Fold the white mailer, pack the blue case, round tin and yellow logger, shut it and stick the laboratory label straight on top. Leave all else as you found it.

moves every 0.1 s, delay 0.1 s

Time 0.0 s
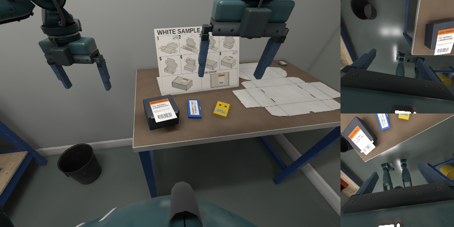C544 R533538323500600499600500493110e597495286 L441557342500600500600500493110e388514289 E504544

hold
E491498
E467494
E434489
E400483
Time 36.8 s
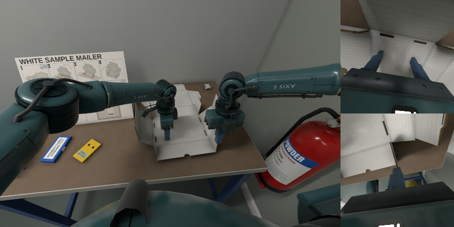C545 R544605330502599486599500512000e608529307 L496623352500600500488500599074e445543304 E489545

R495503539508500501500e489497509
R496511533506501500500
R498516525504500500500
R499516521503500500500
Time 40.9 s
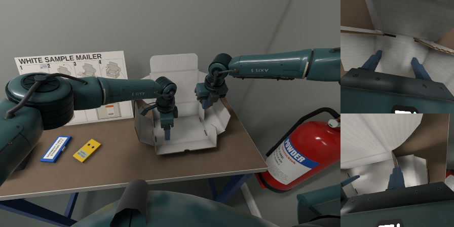C545 R539605370496598521599501516000e597529314 L496614350500600500488500599090e441535304 E489545

L493458485
L485471474499499500500
L478486463
L476500459
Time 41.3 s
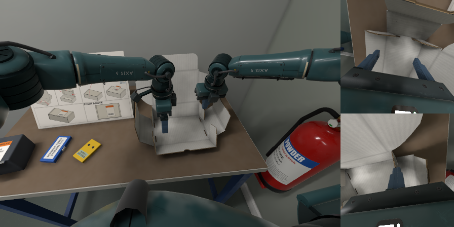C545 R539605370496598521599501516000e597529314 L492598342500600501486499599092e429524301 E489545

L480521468499499500500
L487535483
L493530499
L496513510500500500496
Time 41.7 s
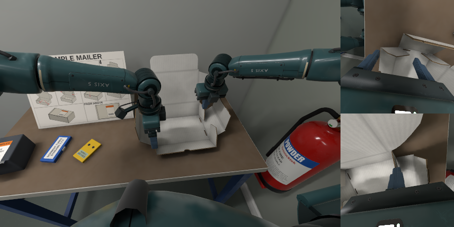C545 R539605370496598521599501516000e597529314 L485605331500600500485500599092e422525300 E489545

L498499516500500500500
L498493519500500500492
L497492525
L496496530500500500497
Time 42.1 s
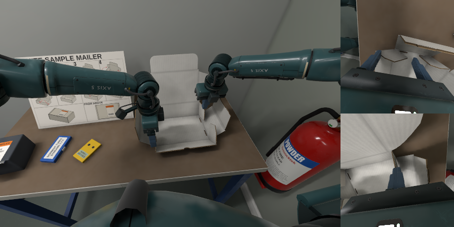C545 R539605370496598521599501516000e597529314 L484606337500600500485500599080e423527300 E489545

L496500529
L497504525
L497508522
L498510519
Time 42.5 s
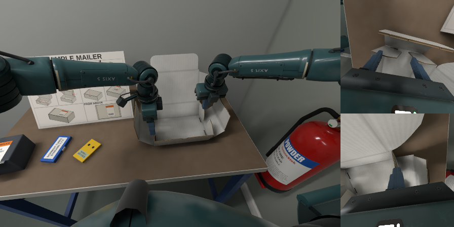C545 R539605370496598521599501516000e597529315 L482605347501600499485501599077e427530302 E489545

L499512515
R501508502500500500540 L500514510
R501491502501500502540 L500517506
R502471503502501506540 L499518505
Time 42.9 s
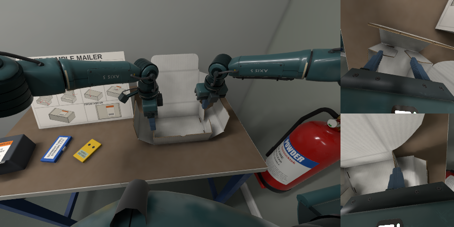C545 R539605370496597522599501516005e598529314 L483604351501600500485500599075e429531303 E489545

R504455505504502509540 L498519503499500501500
R510456503505502511540 L497519503498500501488
R524473501506501511500
R538492498506501511500 L497519503
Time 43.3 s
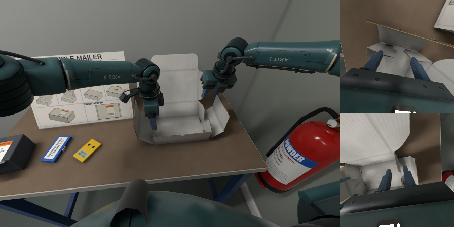C545 R542588370483594529598513514041e610526305 L483605351500600502485498599070e429530303 E489545

R545505496505502512500
R546512496505502512500
R543519499506502511500
R539524501506502511500
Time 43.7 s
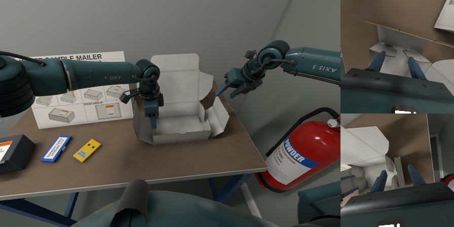C545 R560589368469587537595528513058e624533287 L483605351500600502485498599063e429531303 E489545

R529533504505502510500
R518537507504501509500
R507527506502501505500
R502512504
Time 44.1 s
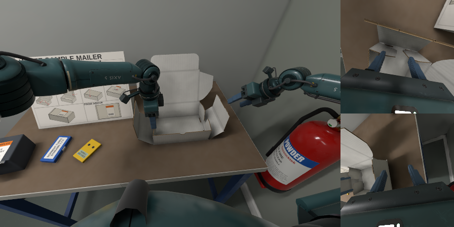C545 R571602369458579544591540514058e627537281 L483605351500600502485498599063e429531303 E489545

R500503503500500500500
hold
hold
hold
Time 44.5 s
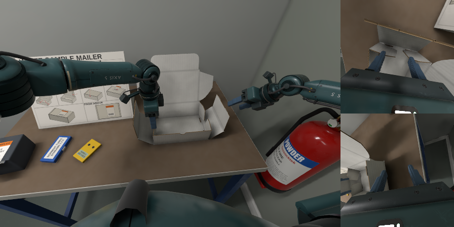C545 R571603369458579545590541514058e627538281 L483605351500600502485498599063e429531303 E489545

R499502502
L497516502496501499492
L497516501494503499500
L497515500492504499488
L497514500492505500500
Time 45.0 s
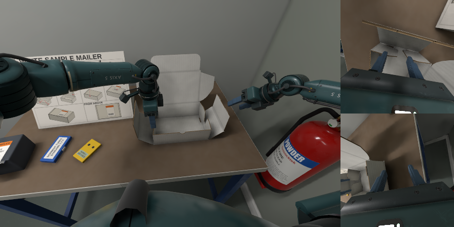C545 R571603369458579545590541514058e627537281 L482606351501600497488503599045e430532302 E489545

L497511500494504500500
L498511501
hold
hold
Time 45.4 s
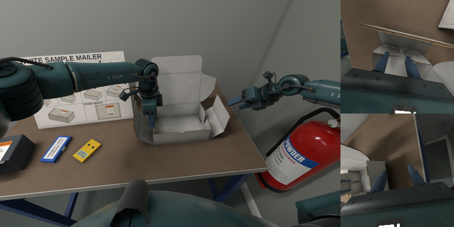C545 R571603369458579545590541514058e627537281 L482606350501600492491508599045e431534303 E489545

R482501497499502508500e501498501
R463500492499504516504e500499502
R453500492499504519500e497501506
R455502496500503518500
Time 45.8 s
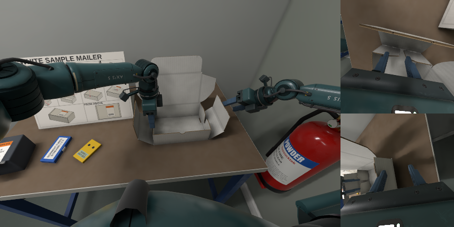C545 R559602366447571546582556510062e626538282 L482607350501600492491508599045e432534303 E489545

R458505498501502512500
R462506499502502504489
R469507499503502497500
R477507499503501493500
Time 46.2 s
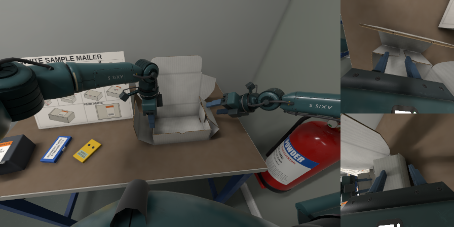C545 R543604365442564550578562509053e623538289 L482607350501600492491508599045e432534303 E489545

R482508500502501490494
R483510500502501486500
R485512501502501482500
R490514501502501480500
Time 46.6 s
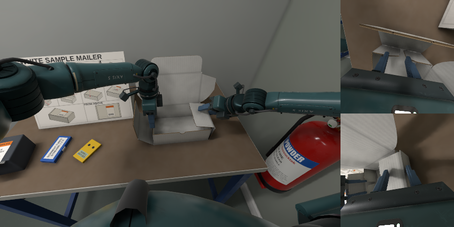C545 R536607364455572553588546511047e618539296 L482607350501600492491508599045e432534303 E489545

R495515502502501480495
R498517502502500480500
R500521502501500479496
R502524502501500479500
